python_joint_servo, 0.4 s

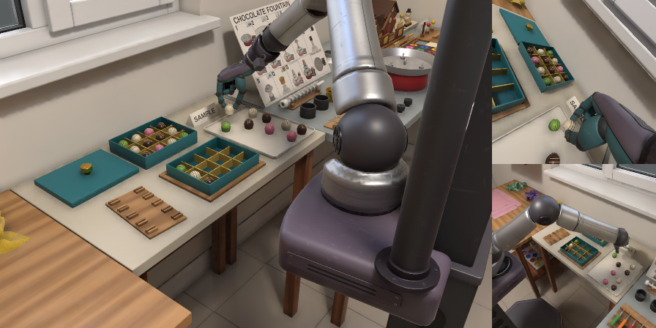R joints 56 55 16 71 36 42 -95, 561 -374 844, 7 -3 -100, 94 34 5, 8, tips 15 31 125, 15 64 126, 6 44 66, -10 41 59, -21 41 53. Torso joints 631. Camera -114 718 1430, 42 -74 -52, -86 -50 2
arm.servo_j([0.984, 0.965, 0.271, 1.247, 0.629, 0.731, -1.659])
arm.gripper.move(0.008)
arm.move_thumb(0.015, 0.031, 0.125)
arm.move_index(0.015, 0.064, 0.126)
arm.move_middle(0.006, 0.044, 0.066)
arm.move_ring(-0.010, 0.041, 0.059)
arm.move_little(-0.021, 0.041, 0.053)
torso.move(0.631)

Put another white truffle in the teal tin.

arm.servo_j([0.979, 0.818, 0.394, 1.594, 0.684, 0.593, -1.806])
arm.gripper.move(0.000)
arm.move_thumb(0.016, 0.039, 0.123)
arm.move_index(0.016, 0.057, 0.124)
torso.move(0.632)
